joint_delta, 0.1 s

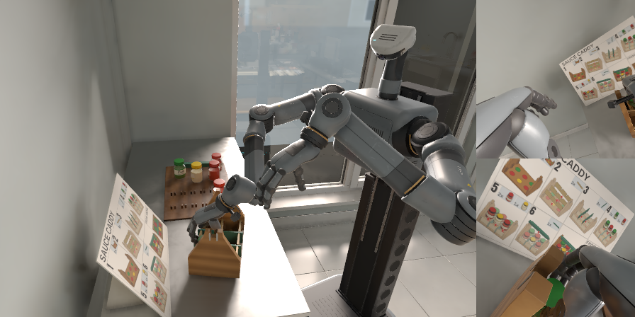R joints 76 29 -93 77 45 -73 108, 684 -46 107, 2 0 -100, 87 -49 2, 40, tips 16 17 123, 26 74 125, 6 73 124, -14 43 56. L joints 52 60 -26 123 58 -99 55, 567 187 399, 0 0 -100, -100 0 0, 96, tips 17 13 122, 29 -106 123, 6 -107 125, -18 -107 121. Torso joints 706. Camera 947 725 811, -39 -80 -45, -90 43 2

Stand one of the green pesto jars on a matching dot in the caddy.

R496496498494500504500485t502519497i499491499m500492498r500500500 L501499499497500501499500
